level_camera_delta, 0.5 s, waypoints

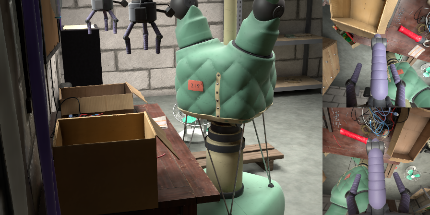R -234 221 1755, 0 100 0, -83 0 55, 102. L -57 226 1333, 1 100 -1, -83 2 56, 88. Camera 639, -1 29 96, 100 2 0

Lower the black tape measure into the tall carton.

R499501500 L399652595451547476433
